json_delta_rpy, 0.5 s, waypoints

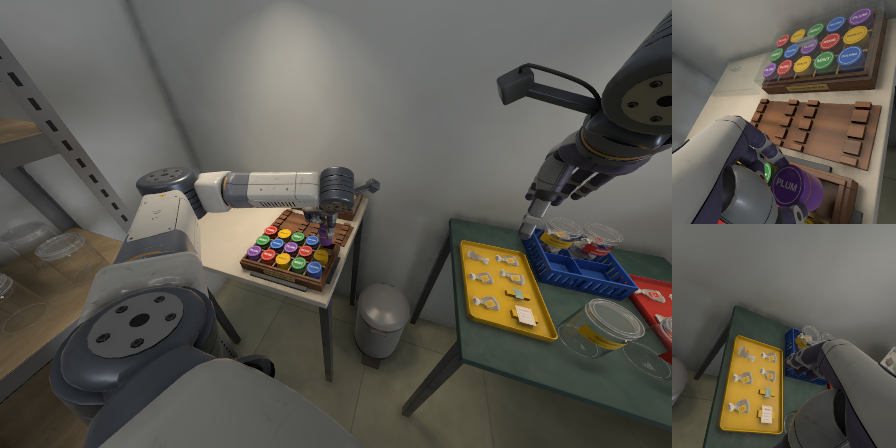R 520 -1 335, 0 0 -100, 100 0 0, 96, tips 15 -12 123, 21 106 124, 4 106 125, -13 107 122, -28 104 102. L 467 388 112, 0 1 -100, -41 -91 0, 23, tips 15 -20 124, 15 -71 126, 7 -45 63, -10 -42 56, -22 -42 51. Base. Camera 116 54 543, 58 49 -65, 64 -77 0

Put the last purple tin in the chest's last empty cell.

{"right": {"position": {"x": -0.6, "y": 0.7, "z": 0.5}}, "left": {"position": {"x": -0.4, "y": -4.0, "z": -3.7}, "rotation": {"roll": -0.2, "pitch": 0.1, "yaw": -0.1}, "grip": 0.08, "thumb": {"thumb_x": 1.0, "thumb_y": -13.1, "thumb_z": -2.1}, "index": {"index_x": 2.0, "index_y": 12.5, "index_z": -2.8}, "middle": {"middle_x": 0.0, "middle_y": 0.0, "middle_z": -0.1}, "ring": {"ring_x": 0.0, "ring_y": -1.0, "ring_z": -1.0}, "little": {"little_x": 0.3, "little_y": -0.1, "little_z": -0.2}}, "base": {"forward": 0.0, "left": -0.1, "turn_left": 0.0}}
